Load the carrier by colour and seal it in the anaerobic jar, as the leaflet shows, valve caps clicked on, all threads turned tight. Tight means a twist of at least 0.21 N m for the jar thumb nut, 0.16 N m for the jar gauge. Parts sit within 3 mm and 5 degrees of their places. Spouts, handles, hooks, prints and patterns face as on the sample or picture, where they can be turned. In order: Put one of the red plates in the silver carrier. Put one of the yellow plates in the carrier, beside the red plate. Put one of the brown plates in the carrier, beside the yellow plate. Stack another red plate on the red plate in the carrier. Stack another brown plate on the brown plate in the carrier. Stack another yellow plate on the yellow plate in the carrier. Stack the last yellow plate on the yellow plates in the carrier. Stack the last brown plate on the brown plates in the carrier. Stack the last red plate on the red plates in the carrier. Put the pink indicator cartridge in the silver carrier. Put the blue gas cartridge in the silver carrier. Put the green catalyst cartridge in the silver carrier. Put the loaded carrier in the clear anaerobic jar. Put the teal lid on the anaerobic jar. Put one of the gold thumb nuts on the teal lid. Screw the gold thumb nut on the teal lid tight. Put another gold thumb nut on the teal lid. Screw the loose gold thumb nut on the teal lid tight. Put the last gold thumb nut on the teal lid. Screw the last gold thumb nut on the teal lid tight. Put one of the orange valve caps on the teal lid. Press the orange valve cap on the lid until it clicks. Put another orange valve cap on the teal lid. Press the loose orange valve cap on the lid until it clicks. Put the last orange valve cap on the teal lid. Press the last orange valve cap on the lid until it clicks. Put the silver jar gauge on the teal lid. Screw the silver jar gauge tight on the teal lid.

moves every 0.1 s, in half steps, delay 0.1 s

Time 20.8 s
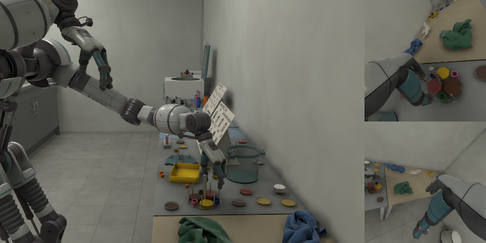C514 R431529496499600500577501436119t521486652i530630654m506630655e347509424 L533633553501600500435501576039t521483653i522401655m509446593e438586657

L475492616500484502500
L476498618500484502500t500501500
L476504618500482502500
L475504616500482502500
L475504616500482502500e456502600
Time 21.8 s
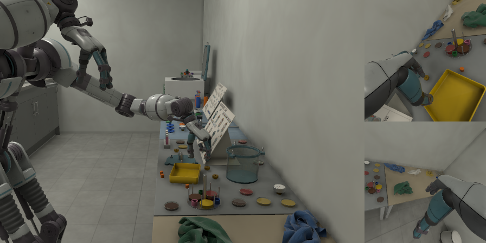C514 R431529497499600500577501436119t521486652i530630654m506630655e346509424 L520630612501600500415501553041t521484653i522400655m509446593e415588708

L475504616500482502500
L477502616500482502500
L475504616500482502500e444470577
L475502616500482500500t500501500e444462575
L474504619500482500500
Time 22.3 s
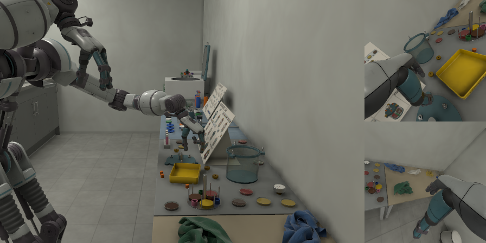C514 R431529496499600500577501436119t521486652i530630654m506630655e347510424 L514631642501600500408501539042t522484653i522399654m509446593e400581728

L475500616500484500500
L475502616500484502500
L475504616500482502500i500499500
L475510616502482502500
L477518614502484500500
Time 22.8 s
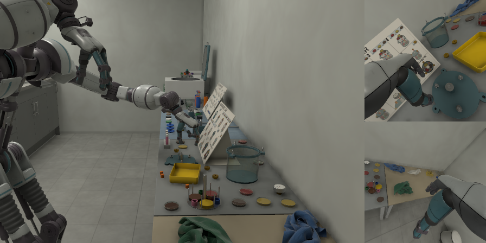C514 R431529496499600500577501436119t521486652i530630654m506630655e347510424 L507632672500600500403500524042t522485653i522399654m509446593e385570743

L477528612500484500500
L477536610500484500500t500501500i500499500
L478542598500484500500e464458529
L483544584500486500500
L487534561500490500500
